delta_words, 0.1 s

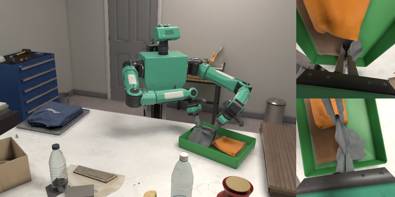R 330 771 1587, 25 92 -30, -62 -9 -78, 3. L 421 770 1518, -45 86 25, -61 -10 -78, 11. Base. Camera 1687, 1 35 94, 100 -2 0

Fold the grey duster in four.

R right 11 down 9 away 14 tipnear 1 tipleft 1 close 3 L right 11 down 8 away 14 tipnear 1 tipleft 1 close 5 B500500500
